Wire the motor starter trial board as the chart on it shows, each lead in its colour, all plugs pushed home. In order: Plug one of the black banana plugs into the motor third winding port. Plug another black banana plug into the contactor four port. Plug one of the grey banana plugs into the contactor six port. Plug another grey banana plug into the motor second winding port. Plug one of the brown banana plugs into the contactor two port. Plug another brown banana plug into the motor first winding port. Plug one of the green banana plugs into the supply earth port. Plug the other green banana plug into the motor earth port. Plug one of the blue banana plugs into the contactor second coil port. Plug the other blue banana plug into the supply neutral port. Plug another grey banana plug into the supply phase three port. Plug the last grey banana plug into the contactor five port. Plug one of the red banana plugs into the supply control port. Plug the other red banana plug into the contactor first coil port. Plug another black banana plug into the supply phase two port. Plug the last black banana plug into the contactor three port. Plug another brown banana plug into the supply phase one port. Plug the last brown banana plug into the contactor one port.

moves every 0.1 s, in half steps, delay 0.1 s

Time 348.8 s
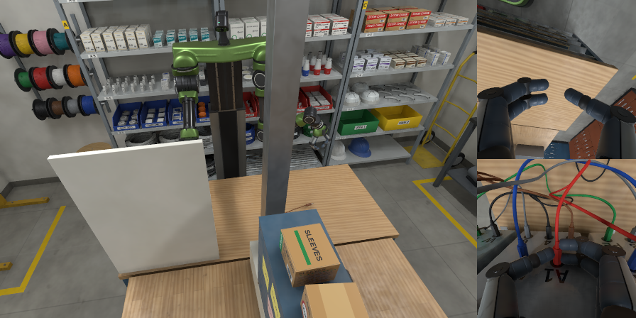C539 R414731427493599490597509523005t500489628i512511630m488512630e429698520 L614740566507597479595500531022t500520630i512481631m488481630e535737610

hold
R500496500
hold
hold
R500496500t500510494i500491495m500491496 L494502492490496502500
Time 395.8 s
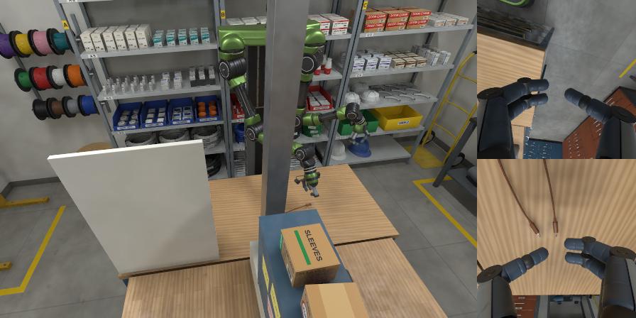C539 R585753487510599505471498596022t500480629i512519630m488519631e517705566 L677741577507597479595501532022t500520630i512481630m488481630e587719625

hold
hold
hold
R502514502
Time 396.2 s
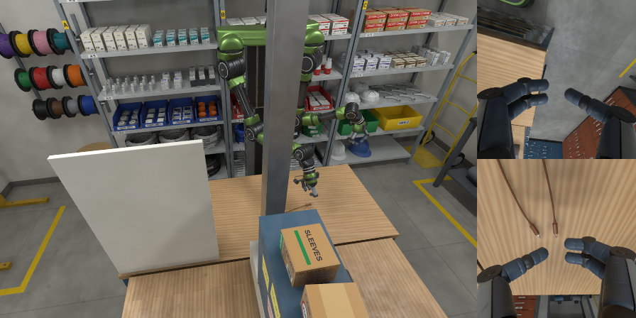C539 R584753487511599505471498596022t500480629i512519630m488519631e517705566 L675741577507597479595500532022t500520630i512481630m488481630e587719625

R500530502
R500544502
R500544500
R500532500498502498500
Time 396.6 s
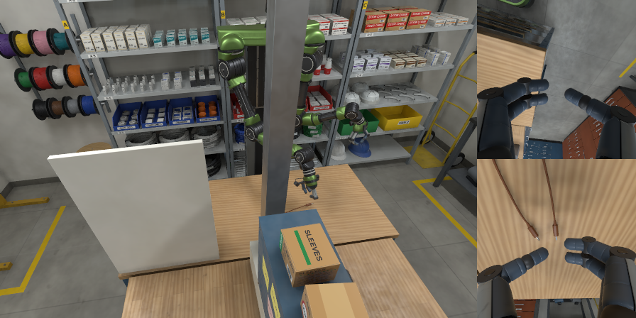C539 R584757487510599506471498596022t500480629i512519630m488519631e517705567 L676741577507597479595500532022t500520630i512481630m488481630e587719625

hold
hold
R498498502500500500500
hold
hold
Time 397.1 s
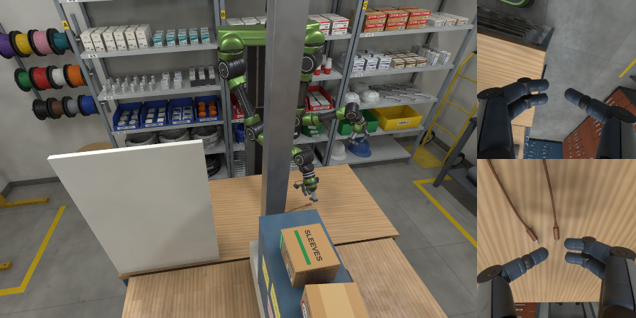C539 R585761487511599505472499596022t500480629i512519630m488519631e517706567 L676741577507597479595500532022t500520630i512481630m488481630e587719625

R496514502
R498530502
R498554502
R498566502
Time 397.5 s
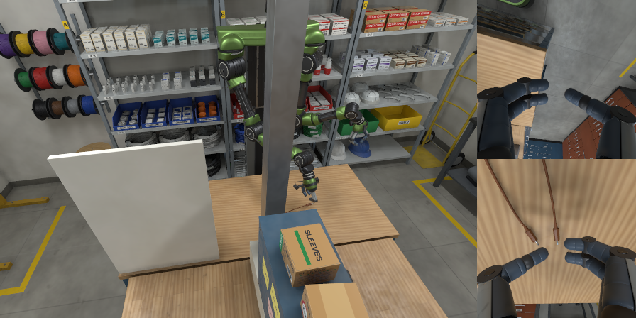C539 R585763487511599505472498596022t500480629i512519630m488519631e517705567 L676741577507597479595500532022t500520630i512481630m488481630e587719625

R498566502
R498556502
R498544502
R496534502
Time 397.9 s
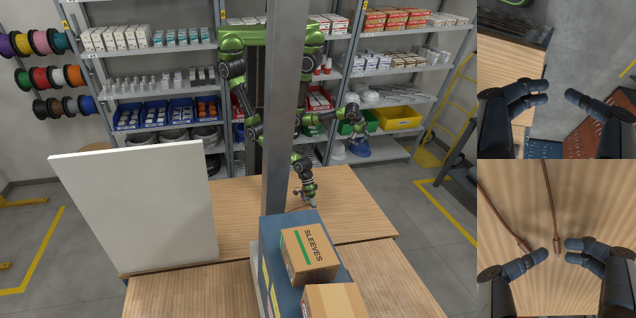C539 R585774487511599505472498596022t500480629i512519630m488519631e518705566 L676741577507597479595500532022t500520630i512481630m488481630e587719625

R496522502
R496514502
R498508502500502500500t500500501
hold
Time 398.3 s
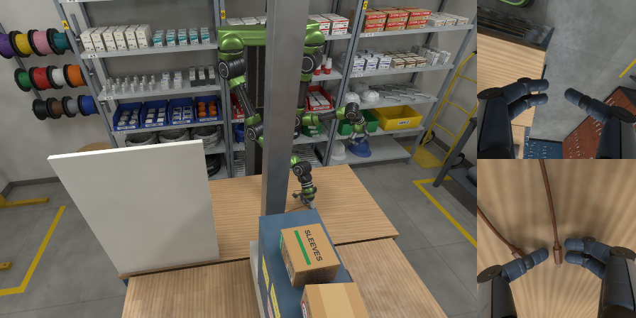C539 R585778486511599505472498596021t500481628i512519630m488519631e518704565 L676741577507597479595500532022t500520630i512481630m488481630e587719625

hold
Rt500499502i500500501
Rt500498502
Rt500498503
R496508504t500503502i500496501m500495500
R496510504t500504501
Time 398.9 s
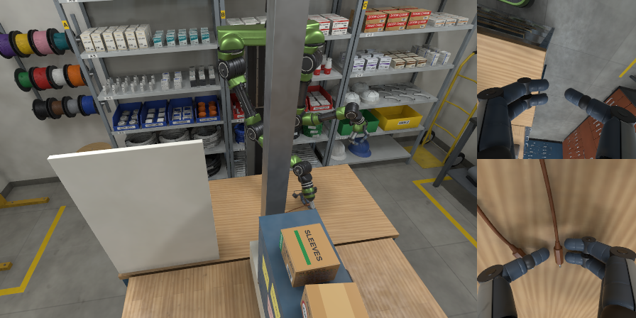C539 R585778486511599504473499596020t500482628i512519630m488519631e519704565 L676741577507597479595500532022t500520630i512481630m488481630e587719625

Ri500495500m500495499
Rt500504501i500495500m500494500
Rt500504501i500495500m500495500
Rt500504501i500496501m500498500
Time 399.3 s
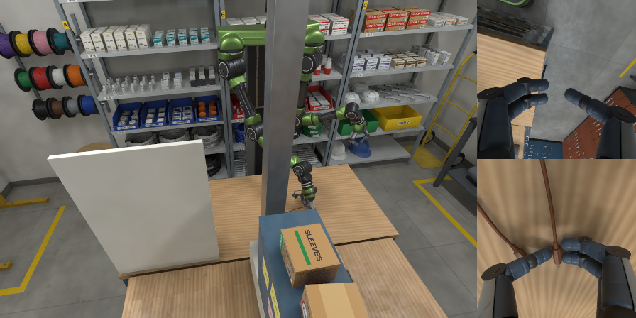C539 R585778486511599504473499596010t500486628i512514630m488513631e519704565 L676741577507597479595500532022t500520630i512481630m488481630e587719625

Rt500498501i500496500m500501499
Rt500501499i500499499m500497498
Rt500506497i500496498m500493497
Rt500511494i500494496m500490495
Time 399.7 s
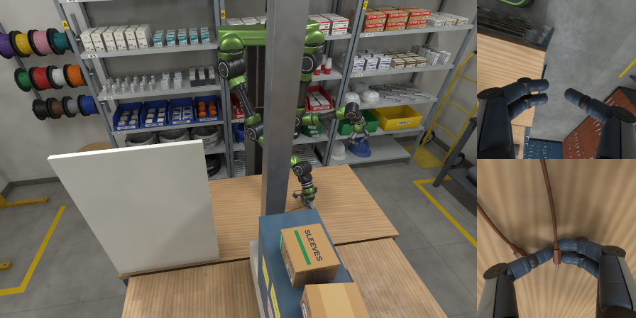C539 R585778486511599504473499596008t500487628i512510630m488513631e519704565 L676741577507597479595500532022t500520630i512481630m488481630e587719625

Rt500511494i500493496m500490495
hold
hold
R496504506
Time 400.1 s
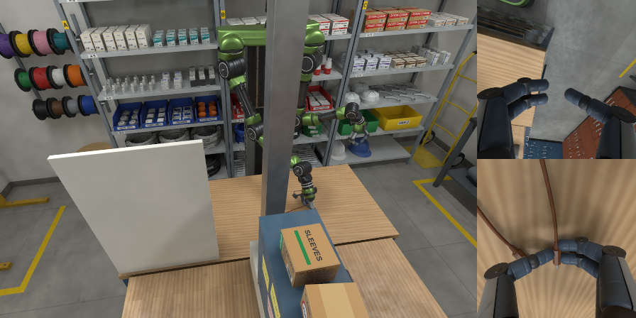C539 R585779486511599505473499596005t500489627i512510629m488511630e519704565 L676741577507597479595500532022t500520630i512481630m488481630e587719625

R496498506
R496484506
R496466504
R496438502
R492414502498504500500
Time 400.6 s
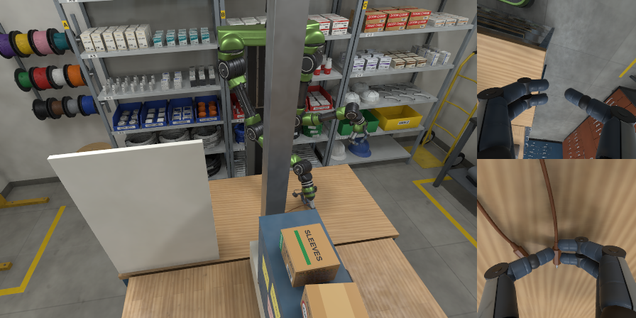C539 R585775487511599505473498596004t500489627i512510629m488511630e518704565 L676741577507597479595500532022t500520630i512481630m488481630e587719625

R484392502498510502500
R478374500498516504500
R474362501498522506500
R470356501496526508500
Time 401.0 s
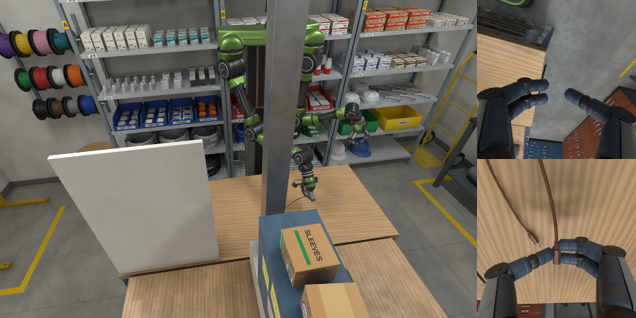C539 R582757486510599503479499598004t500489627i512510629m488511630e516706568 L676741577507597479595500532022t500520630i512481630m488481630e587719625

R468354501496528508500
R462354501496530508500
R454356499496530508500
R442360499494530508500
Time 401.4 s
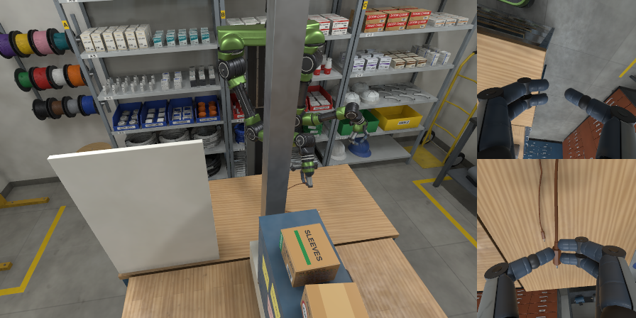C539 R577733486507600499495501600004t500489627i512510629m488511630e518705567 L676741577507597479595500532022t500520630i512481630m488481630e587719625

R430366498494530508500
R420370498496532508500
R414374496496532508500
R408380496496532506500
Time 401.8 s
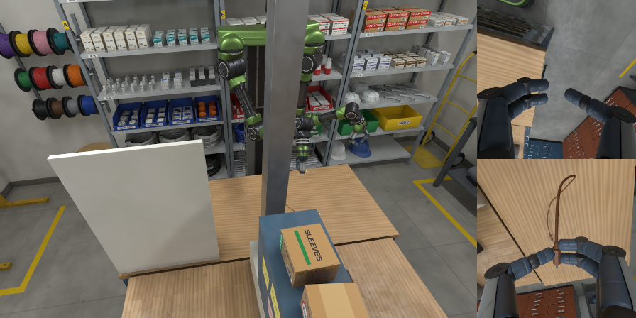C539 R566711486502600495512505599004t500489627i512510629m488511630e520703563 L676741577507597479595500532022t500520630i512481630m488481630e587719625

R400388494492532506500
R390400494490532504500
R378412493488532506500
R370422493486532506500
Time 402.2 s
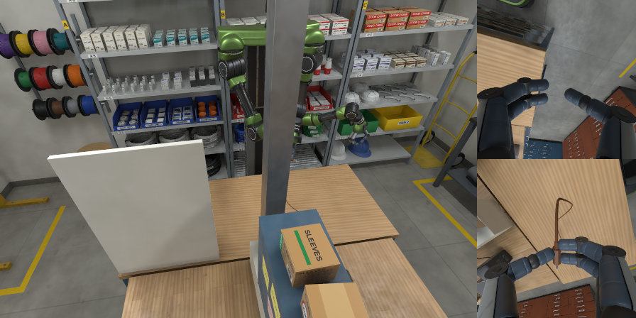C539 R549693484499599490530510595004t500489627i512510629m488511630e519700558 L676741577507597479595500532022t500520630i512481630m488481630e587719625

R364434491486532506500
R360444487488534506500
R358458483492536506500
R356472481494536504500
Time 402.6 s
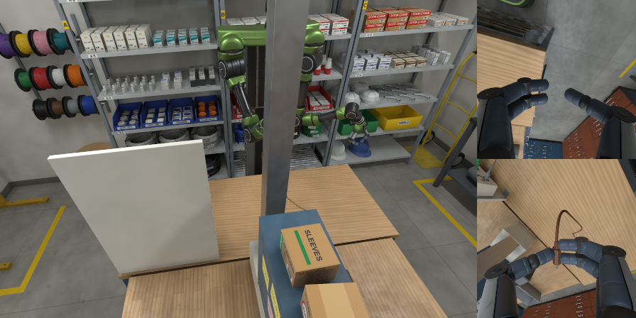C539 R530683483494598484544517588004t500489627i512510629m488511630e514699554 L676741577507597479595500532022t500520630i512481630m488481630e587719625

R353486477498536504500
R351496475498538504500
R353508473498538504500
R357520469498540502500
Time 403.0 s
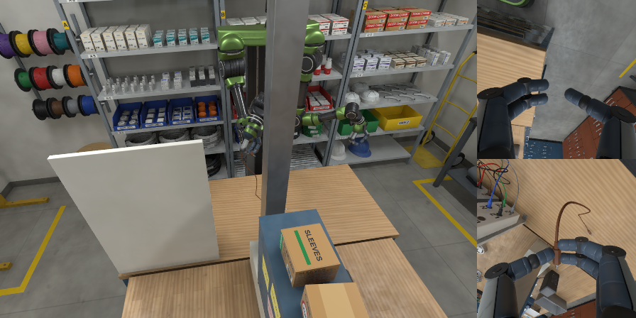C539 R502680478488598484564520574004t500489627i512510629m488511630e505699549 L676741577507597479595500532022t500520630i512481630m488481630e587719625

R361534467498540502500
R365546463498540502500
R369558459496540502500
R375566455496540502500
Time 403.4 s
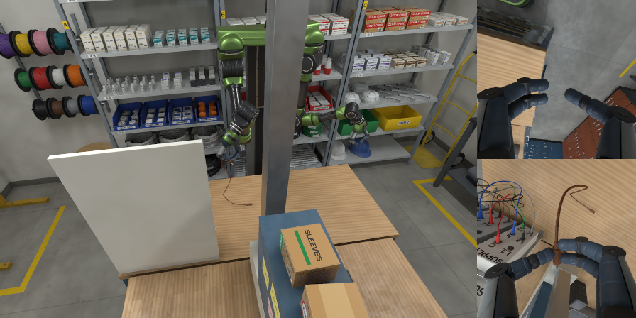C539 R479686472484598486579521557004t500489627i512510629m488511630e495699547 L676741577507597479595500532022t500520630i512481630m488481630e587719625

R385576450494538502500
R395584448492538504500
R407586444490536504500
R421582442490532504500
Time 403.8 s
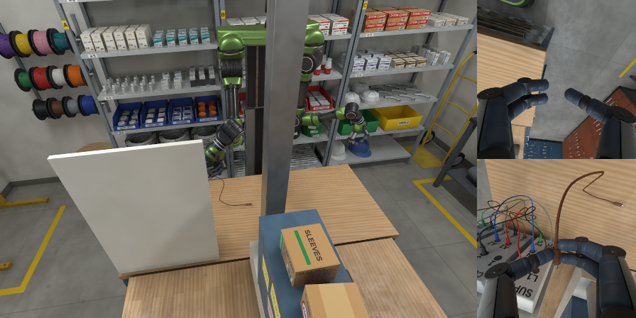C539 R462697465480597488589523540004t500489627i512510629m488511630e486700547 L675741577507597479595500532022t500520630i512481630m488481630e587719625

R445566437492522504500
R469550435494514502500
R491530434496508502500
R503518438
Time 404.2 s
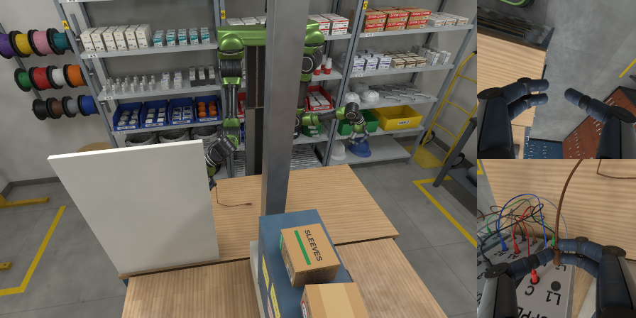C539 R450709454477596488593526525004t500489627i512510629m488511630e483697544 L675740577507597479595500532022t500520630i512481630m488481630e587719625

R507510448
R507504462
hold
hold
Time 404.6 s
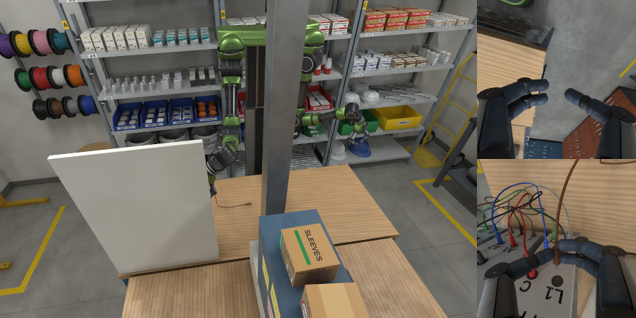C539 R451712445476596488594527523004t500489627i512510629m488511630e483692537 L676741577507597479595500532022t500520630i512481630m488481630e587719625

R500498500
hold
hold
hold
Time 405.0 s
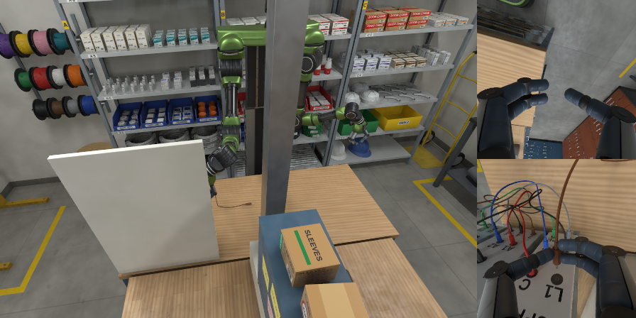C539 R451712443476596487594527523004t500489627i512510629m488511630e483691537 L675741577507597479595500532022t500520630i512481630m488481630e587719625

R502498490504502500500
R506498478508504500500
R505496472
R505498472
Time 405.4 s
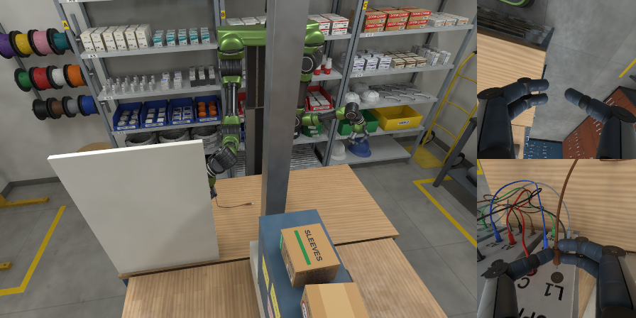C539 R451712441476596490594526523004t500489627i512510629m488511630e483689535 L675741577507597479595500532022t500520630i512481630m488481630e587719625

R505498476502500500500
R504498480
R504498484
R502498486
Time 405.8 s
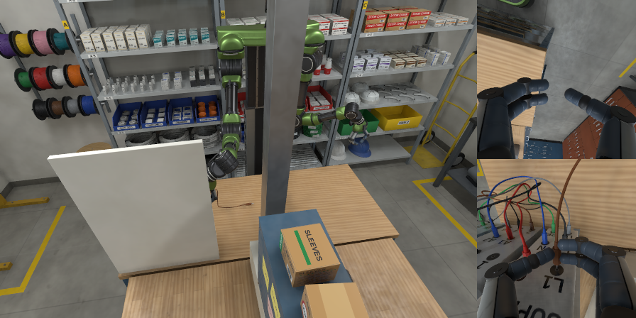C539 R452712437476597492594526523004t500489627i512510629m488511630e484683530 L676741577507597479595500532022t500520630i512481630m488481630e587719625

hold
hold
hold
hold
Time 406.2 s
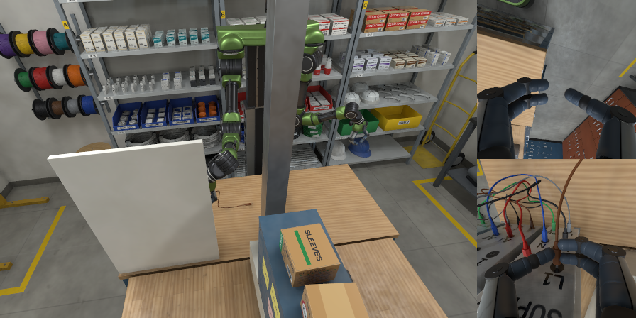C539 R452712435476597492594526523004t500489627i512510629m488511630e484681529 L675741577507597479595500532022t500520630i512481630m488481630e587719625

hold
R502498498
R502498492t500512492i500490494m500488493
R504498486t500513491i500489494m500487493
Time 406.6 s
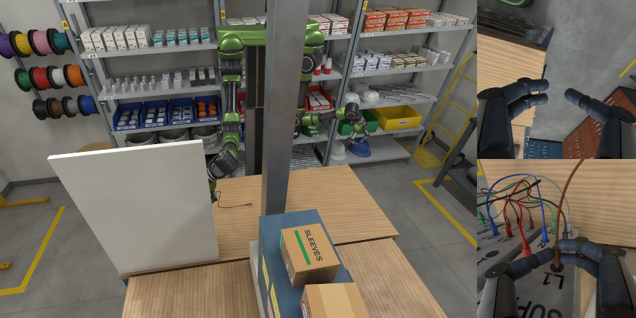C539 R452712435476597492594526523004t500489627i512510629m488511630e484681529 L675741577507597479595500532022t500520630i512481630m488481630e587719625

R504498482
R504498482
R504498480
R504498478
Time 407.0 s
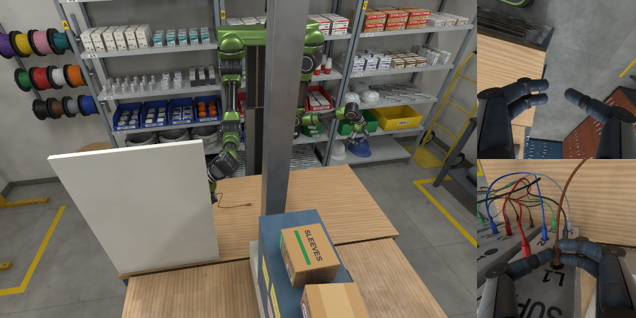C539 R452712434476597492594526523004t500490626i512511630m488511630e484679527 L675740577507597479595500532022t500520630i512481630m488481630e587719625

R504498482
R504496486
R502496492
R500498498
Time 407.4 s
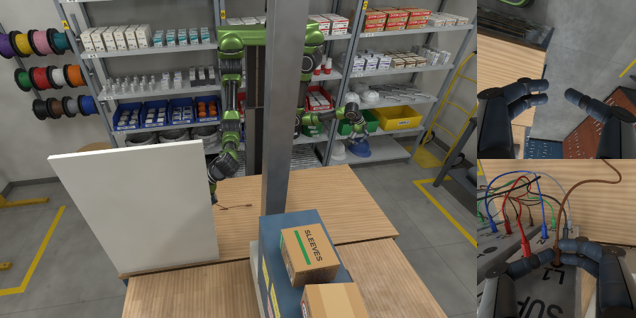C539 R453712433476597492594526523003t500491626i512511630m488511631e484677526 L675740577507597478595500532022t500520630i512481630m488481630e587719625

hold
R502498498
R502498498
hold
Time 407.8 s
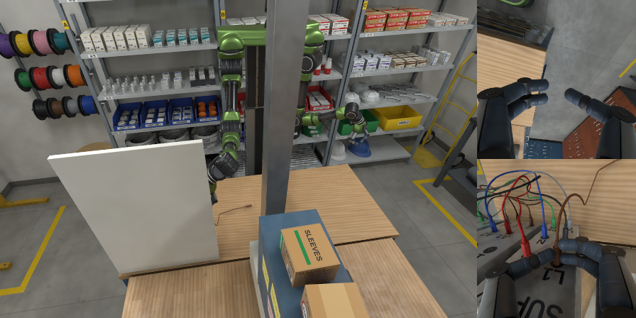C539 R453712433476597492594526523003t500491626i512511630m488511631e484678526 L676741577507597479595500532022t500520630i512481630m488481630e587719625

hold
hold
hold
hold
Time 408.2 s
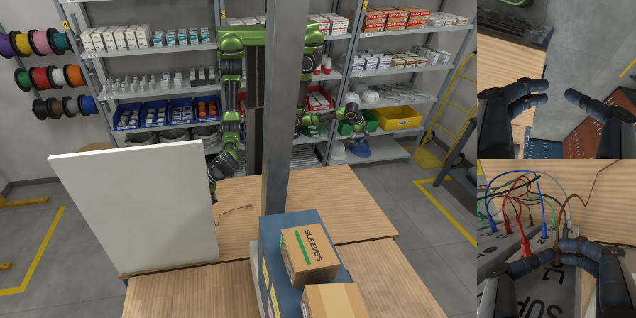C539 R453712433476597492594526523003t500491626i512511630m488511631e484678527 L675740577507597479595500532022t500520630i512481630m488481630e587719625

hold
R502498498t500512493
R502498500t500508495i500492495m500490494
Rt500499501i500500499m500499498
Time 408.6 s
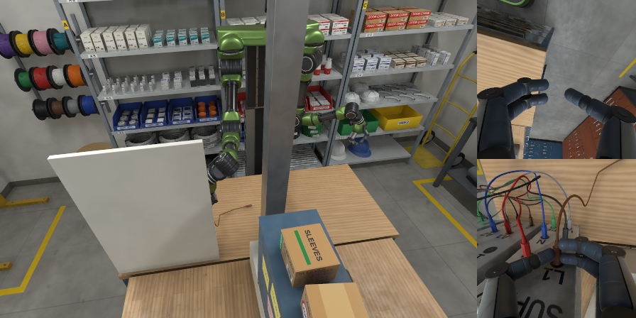C539 R453712433476597492594526523003t500490626i512511630m488511631e484678527 L675740577507597479595500532022t500520630i512481630m488481630e587719625

R502498502t500491503i500507500m500506500
Rt500490504i500508501m500507500
R500498506t500490503i500508500m500507500
R496496516t500496501i500504500m500504500
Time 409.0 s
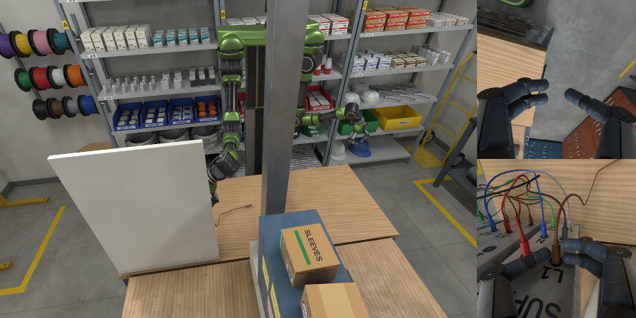C539 R453712433476597491594526523015t500484628i512515630m488515630e484679527 L676741577507597479595500532022t500520630i512481630m488481630e587719625

R495492528i500501500m500501500
R495490544t500501500
R493488558
R494486572
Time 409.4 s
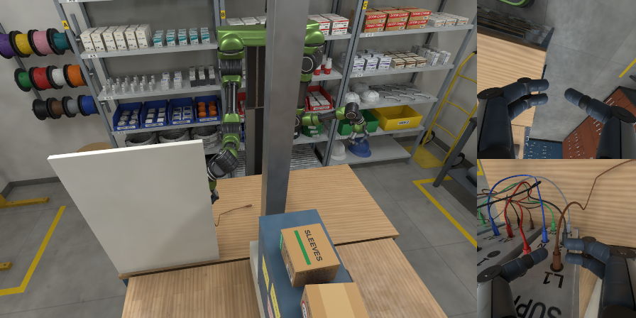C539 R452711437476597491594526523022t500480630i512519630m488519630e484682529 L675741577507597479595500532022t500520630i512481630m488481630e587719625

R494482582
R506486592502494500500
R522492598504486498500
R552508593508474496500
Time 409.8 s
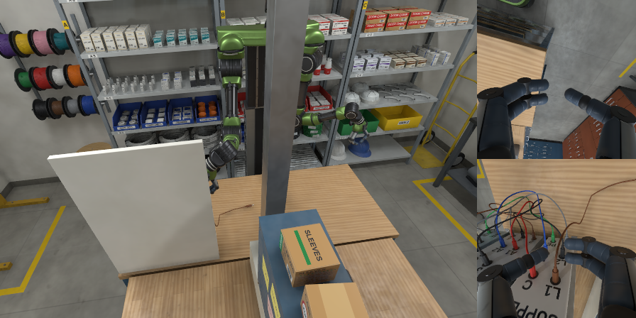C539 R452709451476597491594526525021t500480630i512519630m488519630e483692538 L675741577507597479595500532022t500520630i512481630m488481630e587719625

R578524586510462492500
R600538580512452492500
R612544576514446492500
R616546574514444492500
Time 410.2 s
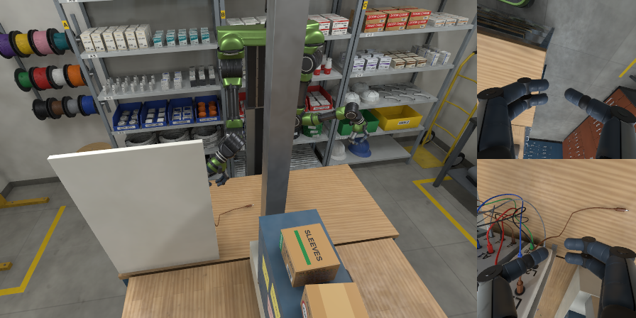C539 R463712463481598491588521542021t500480630i512519630m488519630e487703551 L675741577507597479595500532022t500520630i512481630m488481630e587719625

R618548573512444490500
R618548573512444490500
R618548573510446490500
R618548571510446490500
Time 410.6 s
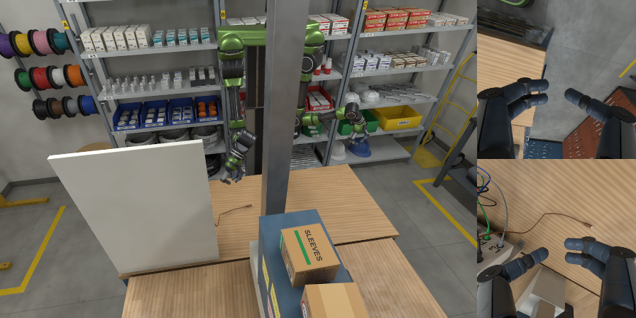C539 R486721477489599493568512573021t500480630i512519630m488519630e491711565 L676741577507597479595500532022t500520630i512481630m488481630e587719625

R617550567508446490500
R621550557508446490500
R625550545508446490500
R629550535508448490500
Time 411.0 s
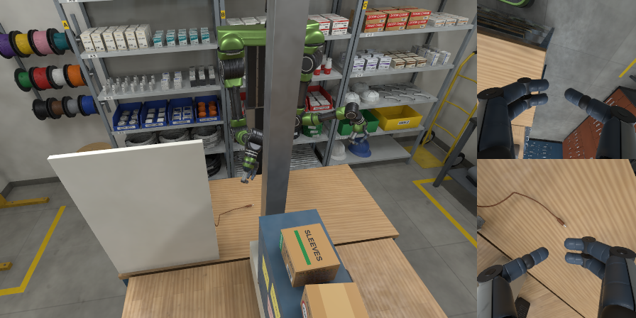C539 R504729487495600495545507589021t500480630i512519630m488519630e493715578 L676741577507597479595500532022t500520630i512481630m488481630e587719625

R631552527506448490500
R633552523506448488500
R634552521506448488500
R634552521504450488500
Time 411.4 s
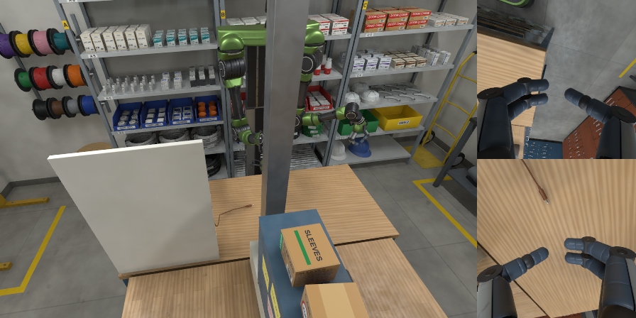C539 R529739492502600499513500599021t500480630i512519630m488519630e495716582 L676741577507597479595500532022t500520630i512481630m488481630e587719625

R632552521504452488500
R628550519504454488500
R620546517504458486500
R598536514502466488500
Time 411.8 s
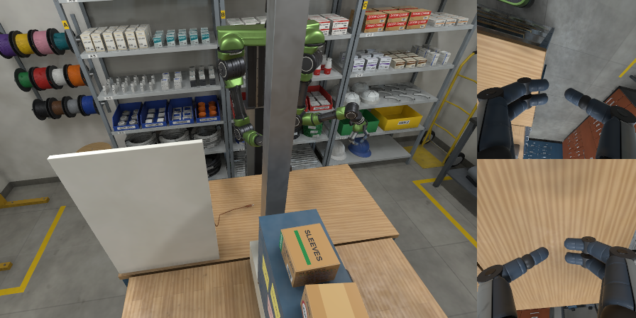C539 R551748495507600504484498599021t500480630i512519630m488519630e499716581 L676741577507597479595500532022t500520630i512481630m488481630e587719625

R570526510500476490500
R538514507500486494500
R516506504
hold
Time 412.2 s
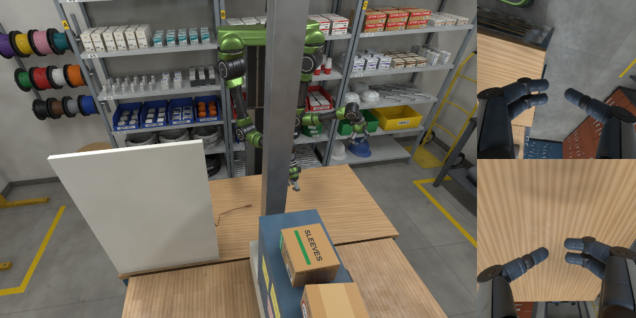C539 R563752497511599505471498596021t500480630i512519630m488519630e503715580 L676741577507597479595500532022t500520630i512481630m488481630e587719625

hold
hold
B500499500
B500493500
B500482500
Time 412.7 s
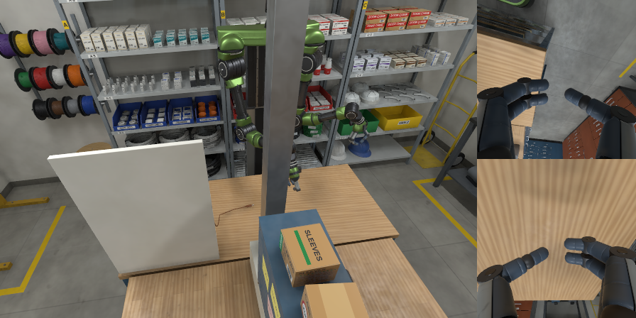C539 R564752497511599505470498595021t500480630i512519630m488519630e503714579 L676741577507597479595500532022t500520630i512481630m488481630e587719625

B500468500
B500456500
B500447500
B500441499
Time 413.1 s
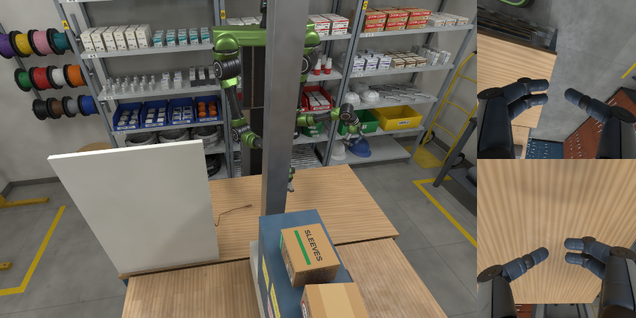C539 R552752495511599505470498595021t500480630i512519630m488519630e490715578 L664741575506597479595501532022t500520630i512481630m488481630e574719623

B500437499
B501437500
B501440500
B500446500
